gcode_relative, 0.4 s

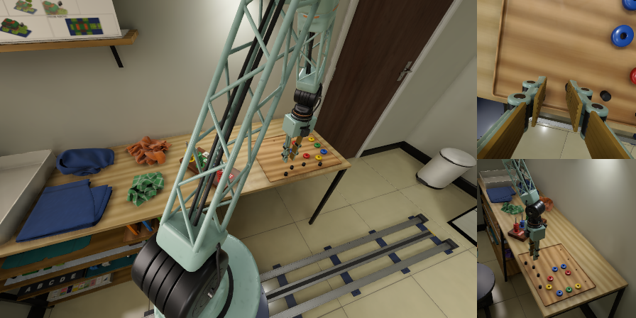R -507 -428 94, 2 0 -100, -100 -8 -2, 34. Base. Head -108 44. Camera -45 132 727, -22 -69 -69, -95 31 0

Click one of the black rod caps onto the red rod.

G91 G1 X-22.9 Y9.7 Z-19.7
